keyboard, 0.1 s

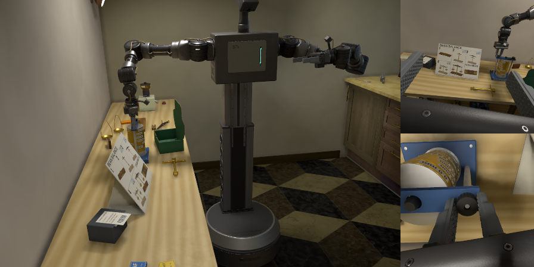R -390 611 1810, 0 100 0, 32 0 -95, 27. L 458 250 1623, -99 7 -14, -13 13 98, 110. Base. Camera 1637, -1 35 94, 100 3 0

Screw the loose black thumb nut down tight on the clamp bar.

R> z13
